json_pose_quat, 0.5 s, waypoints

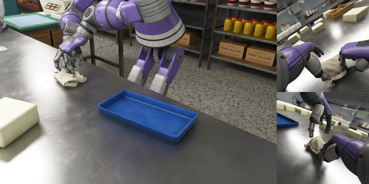R 424 -42 26, 5 39 -92, 90 39 21, 0, tips 15 38 125, 24 50 126, 6 49 126, -10 43 55. L 464 19 84, 2 -14 -99, -99 13 -4, 77, tips 15 -1 124, 24 -93 125, 6 -93 125, -10 -40 66. Base. Camera 944 931 466, -62 -64 -46, -72 69 0
{"right": {"position": [0.424, -0.042, 0.026], "rotation": [0.085, -0.521, -0.830, -0.182], "gripper": 0.000, "thumb": [0.015, 0.038, 0.125], "index": [0.024, 0.050, 0.126], "middle": [0.006, 0.049, 0.126], "ring": [-0.010, 0.043, 0.055]}, "left": {"position": [0.464, 0.019, 0.084], "rotation": [0.040, 0.658, -0.749, 0.059], "gripper": 0.077, "thumb": [0.015, -0.001, 0.124], "index": [0.024, -0.093, 0.125], "middle": [0.006, -0.093, 0.125], "ring": [-0.010, -0.040, 0.066]}, "base": [0.000, 0.000, 0.000]}

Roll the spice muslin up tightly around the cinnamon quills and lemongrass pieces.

{"right": {"thumb": [0.017, 0.061, 0.116], "index": [0.021, 0.039, 0.121], "middle": [0.005, 0.037, 0.120], "ring": [-0.010, 0.043, 0.056]}, "left": {"position": [0.477, 0.014, 0.081], "rotation": [0.031, 0.679, -0.733, 0.040], "thumb": [0.015, 0.000, 0.124], "index": [0.024, -0.092, 0.125]}}
